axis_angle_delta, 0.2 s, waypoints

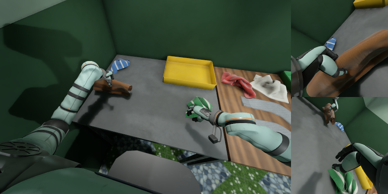R 394 -135 891, 13 12 -98, 70 70 17, 18, tips 13 24 104, 18 55 105, 3 54 105. L 527 360 880, 0 0 -100, -100 -7 0, 8, tips 11 -19 104, 19 -40 105, 2 -39 106. Base. Head 14 49. Camera 121 20 1381, 56 16 -81, 25 -97 -3

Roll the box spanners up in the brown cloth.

right position: 0.0 0.0 0.0; rotation: 0.99 -0.16 0.00 0.1; gripper: 1.8; thumb: 0.0 0.0 0.0; index: 0.0 0.0 0.0; middle: 0.0 0.0 0.0
left position: 0.1 1.0 -0.6; rotation: 0.76 -0.49 0.42 0.2; gripper: 0.0; thumb: 0.4 -2.7 -0.8; index: -0.3 1.5 -0.8; middle: 0.3 0.8 -0.5
base: 0.0 0.0 0.0
head: -0.1 0.0
